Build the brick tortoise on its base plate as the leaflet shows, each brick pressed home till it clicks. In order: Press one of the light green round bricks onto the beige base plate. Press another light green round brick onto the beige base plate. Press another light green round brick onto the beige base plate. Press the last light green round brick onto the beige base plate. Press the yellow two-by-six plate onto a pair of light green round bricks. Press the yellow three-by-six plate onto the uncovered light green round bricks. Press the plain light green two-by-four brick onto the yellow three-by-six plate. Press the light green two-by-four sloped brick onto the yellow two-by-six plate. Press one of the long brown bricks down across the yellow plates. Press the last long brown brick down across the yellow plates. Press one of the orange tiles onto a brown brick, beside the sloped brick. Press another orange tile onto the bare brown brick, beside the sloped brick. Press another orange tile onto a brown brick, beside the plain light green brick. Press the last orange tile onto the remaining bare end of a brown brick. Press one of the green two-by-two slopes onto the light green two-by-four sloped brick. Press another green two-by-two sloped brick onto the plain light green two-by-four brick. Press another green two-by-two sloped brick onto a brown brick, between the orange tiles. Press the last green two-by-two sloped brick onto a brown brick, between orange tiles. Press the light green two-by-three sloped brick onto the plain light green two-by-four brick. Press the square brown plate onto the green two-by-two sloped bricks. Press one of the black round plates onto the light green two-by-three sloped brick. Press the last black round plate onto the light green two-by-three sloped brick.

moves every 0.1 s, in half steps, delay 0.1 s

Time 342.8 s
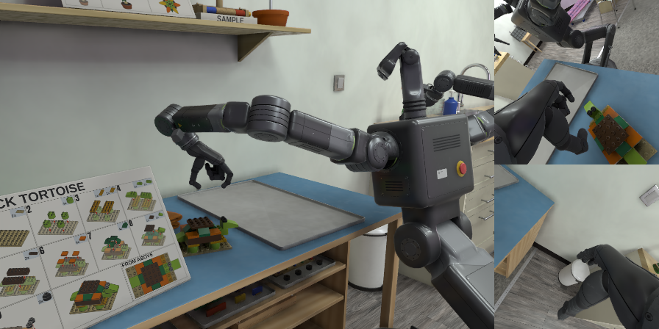C513 R672558672500600500442500581096t515488623i521606624m504606625r487607622l472604602e750526611 L476580536500600500401500488037t515489613i515417614m506457574r490460566l479461559e515526498

hold
hold
hold
hold
hold
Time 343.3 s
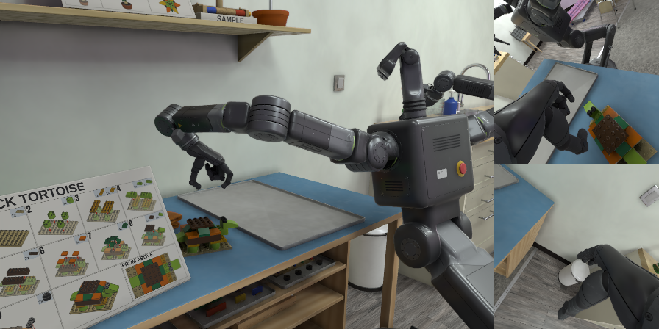C513 R672558672500600500442500581096t515488623i521606624m504606625r487607622l472604602e750526611 L476580536500600500401500488037t515489613i515417614m506457574r490460566l479461559e515526498

done
